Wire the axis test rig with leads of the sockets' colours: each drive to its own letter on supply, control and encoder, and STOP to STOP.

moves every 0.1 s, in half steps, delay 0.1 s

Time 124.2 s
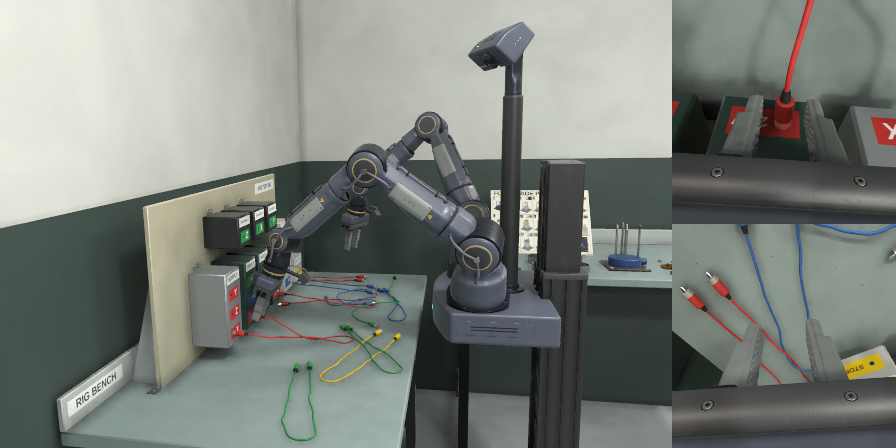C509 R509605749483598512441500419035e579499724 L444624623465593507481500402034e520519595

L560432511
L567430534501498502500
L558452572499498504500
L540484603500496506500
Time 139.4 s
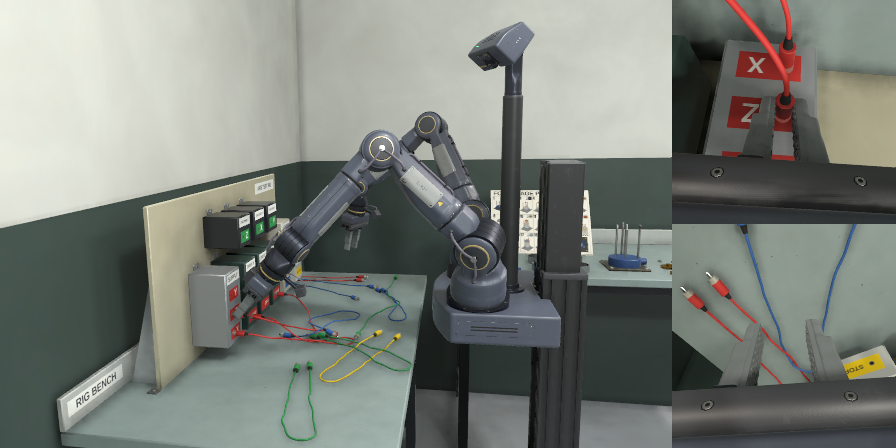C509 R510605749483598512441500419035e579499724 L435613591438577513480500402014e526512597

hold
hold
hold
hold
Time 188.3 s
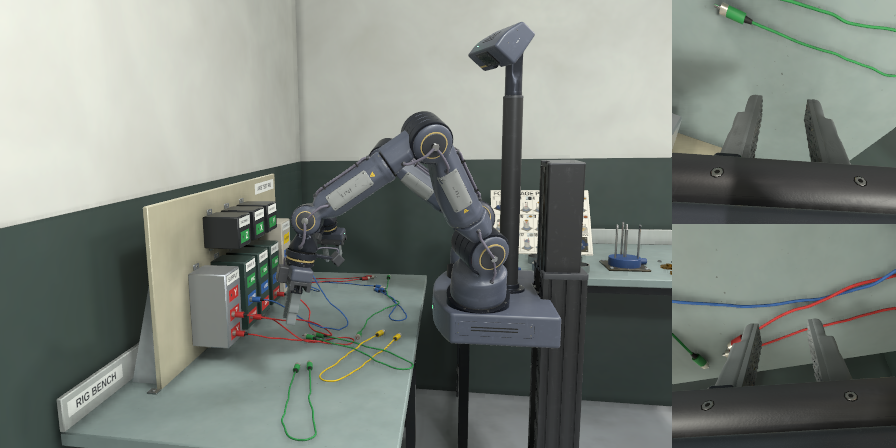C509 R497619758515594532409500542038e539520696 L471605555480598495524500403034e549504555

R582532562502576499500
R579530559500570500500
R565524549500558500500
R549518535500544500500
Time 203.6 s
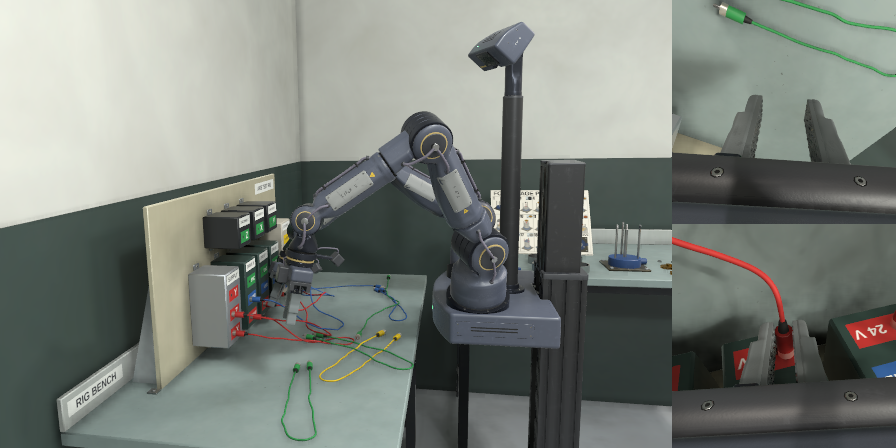C509 R449626650461591488481479404014e533528681 L471605555480598495524500403034e549504556

hold
hold
hold
hold
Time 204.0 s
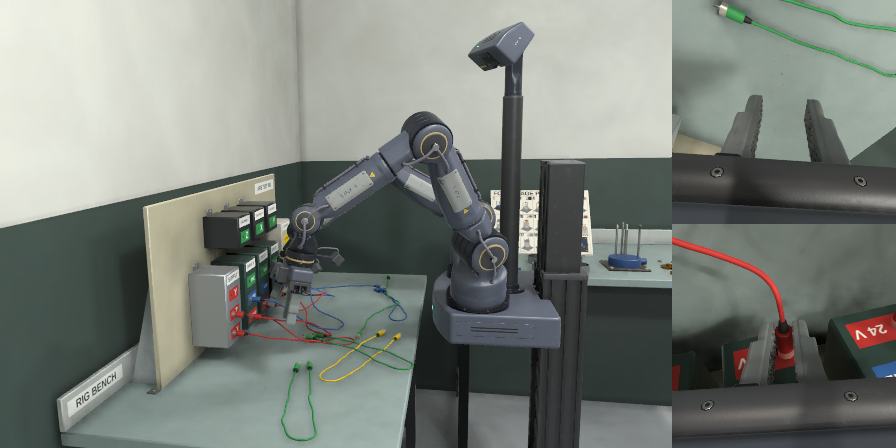C509 R449626650461591488481479404014e533528681 L471605555480598495524500403034e549504556

hold
hold
hold
hold
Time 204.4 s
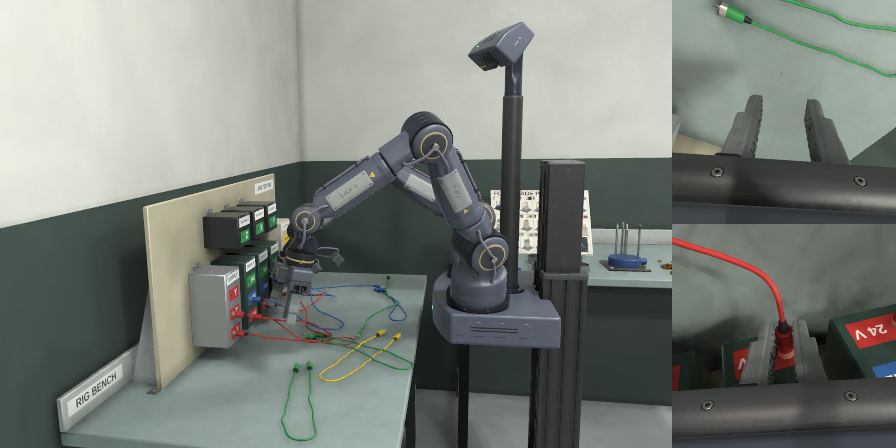C509 R449626650461591488481479404014e533528681 L471605555480598495524500403034e549504556

hold
hold
hold
hold
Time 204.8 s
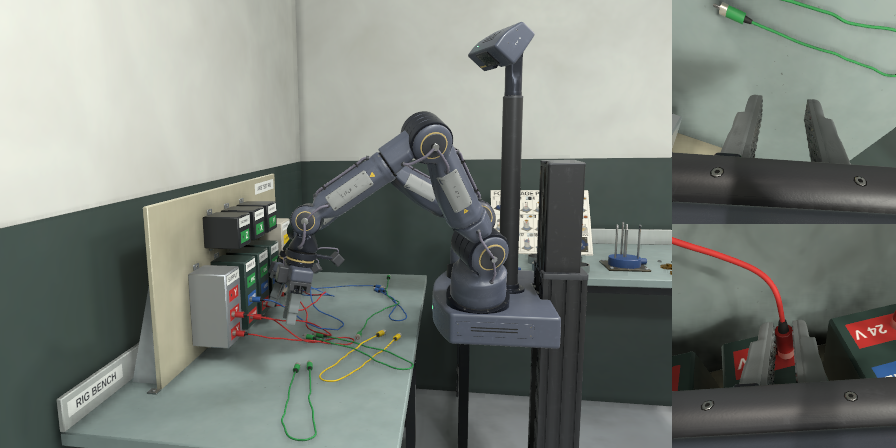C509 R449626650461591488481479404014e533528681 L471605555480598495524500403034e549504556

hold
hold
hold
hold
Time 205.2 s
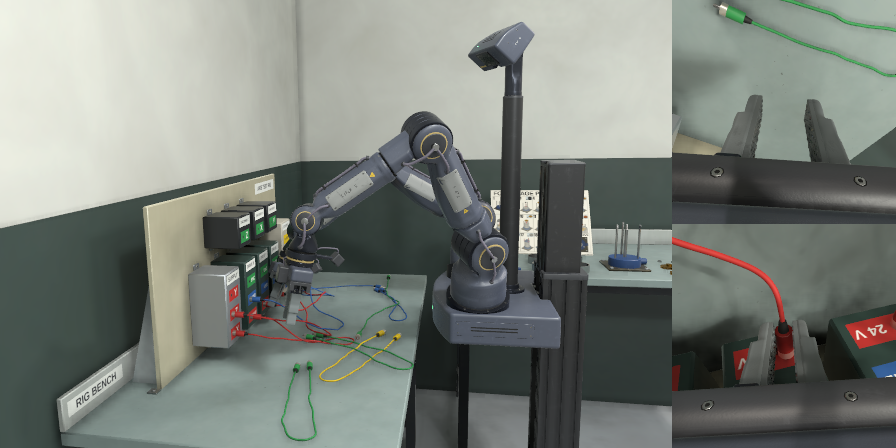C509 R449626650461591488481479404014e533528681 L471605555480598495524500403034e549504556

hold
hold
hold
hold
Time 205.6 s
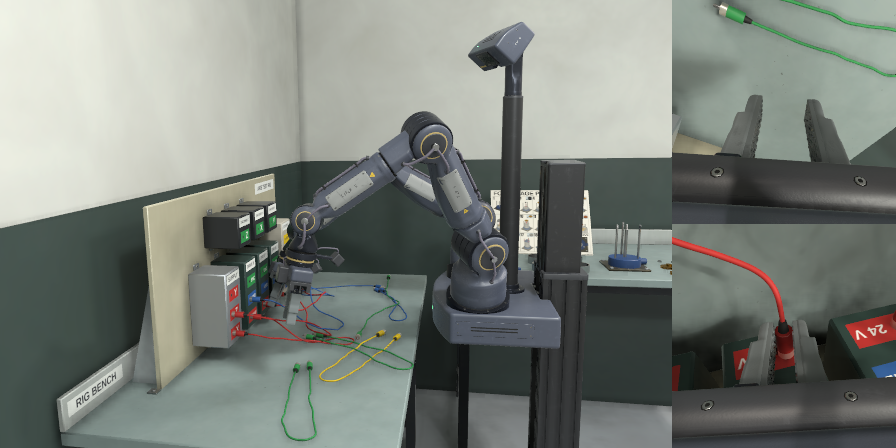C509 R449626650461591488481479404014e533528681 L471605555480598495524500403034e549504556

hold
hold
hold
hold
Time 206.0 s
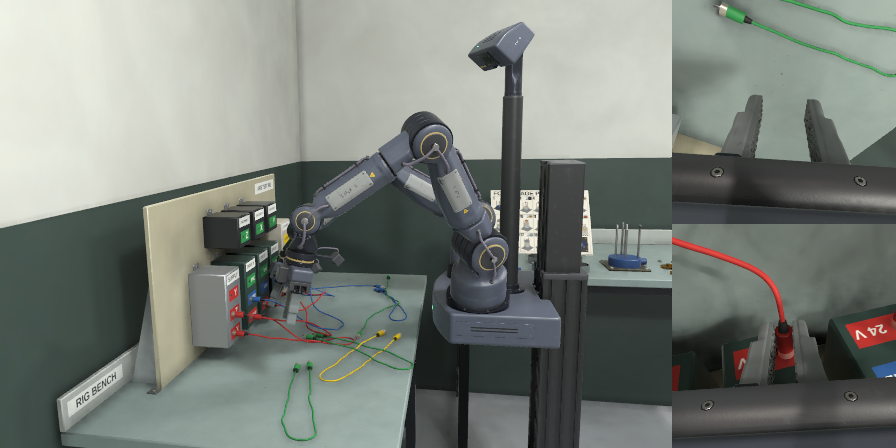C509 R449626650461591488481479404014e533528681 L471605555480598495524500403034e549504556

hold
hold
hold
hold
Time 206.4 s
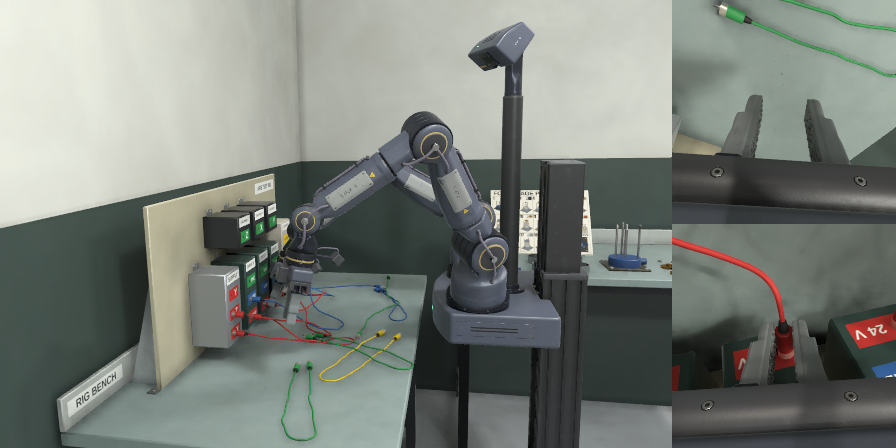C509 R449626650461591488481479404014e533528681 L471605555480598495524500403034e549504556

hold
hold
hold
hold
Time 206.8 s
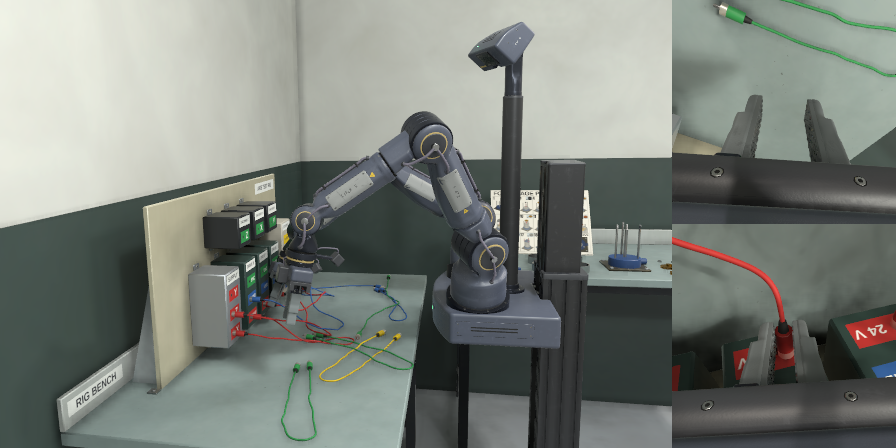C509 R449626650461591488481479404014e533528681 L471605555480598495524500403034e549504556

hold
hold
hold
hold
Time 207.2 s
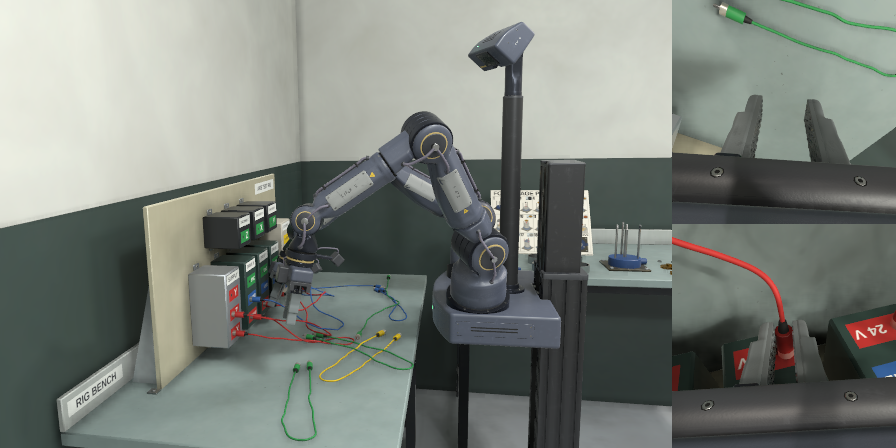C509 R449626650461591488481479404014e533528681 L471605555480598495524500403034e549504556

hold
hold
hold
hold
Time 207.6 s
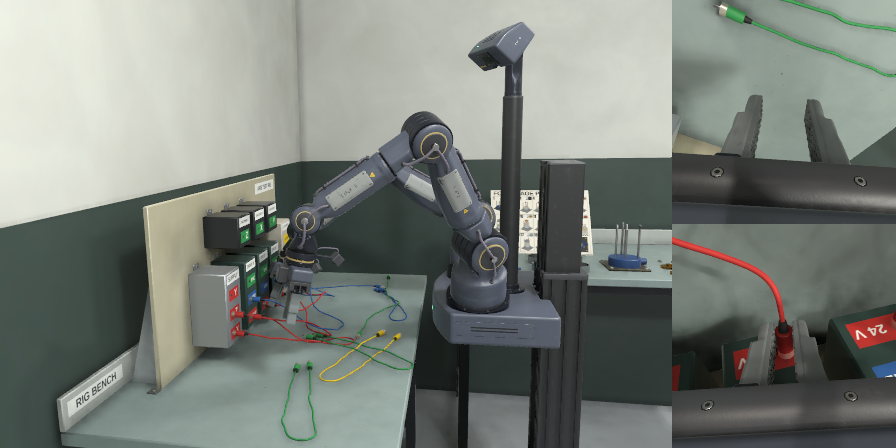C509 R449626650461591488481479404014e533528681 L471605555480598495524500403034e549504556

hold
hold
hold
hold
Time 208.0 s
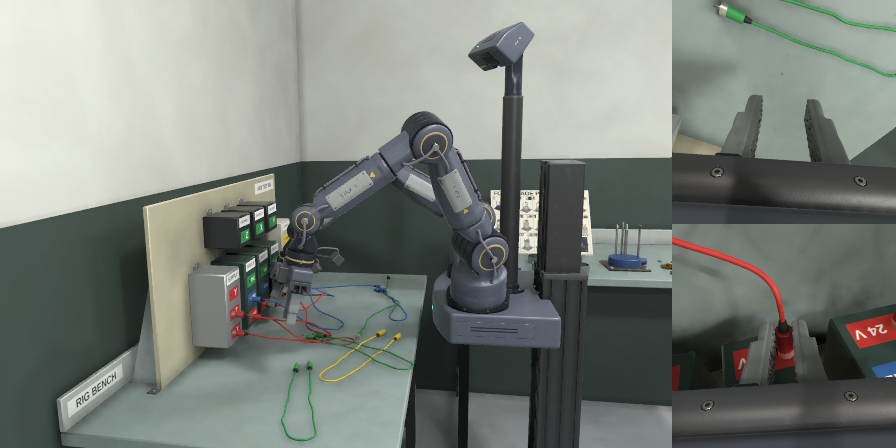C509 R449626650461591488481479404014e533528681 L471605555480598495524500403034e549504556

hold
hold
hold
hold
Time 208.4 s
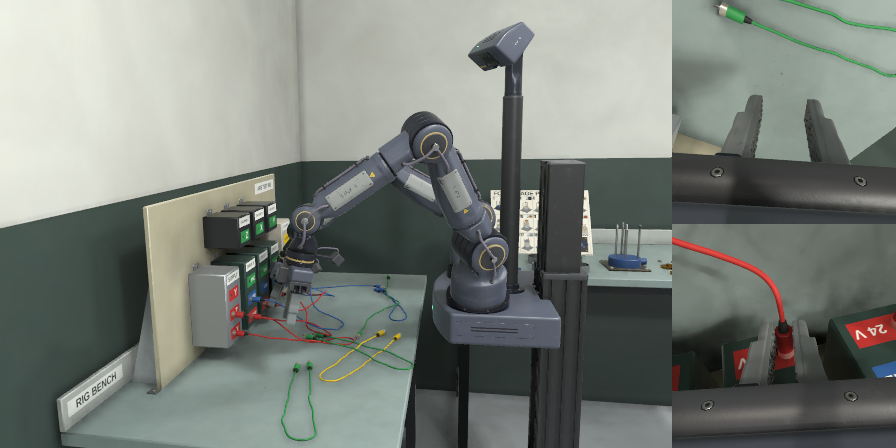C509 R449626650461591488481479404014e533528681 L471605555480598495524500403034e549504556

R505496503500500500520
hold
hold
hold
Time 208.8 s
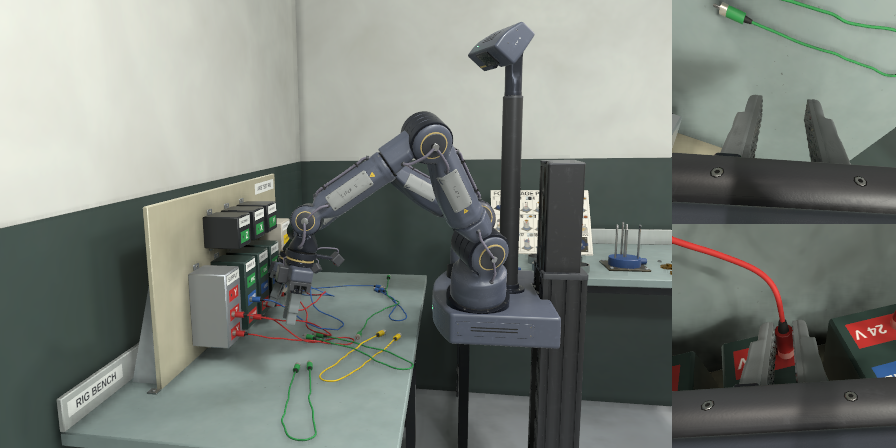C509 R449626650461591487482479404021e533528681 L471605555480598495524500403034e549504556

hold
hold
R503498501
R518480503500496500500
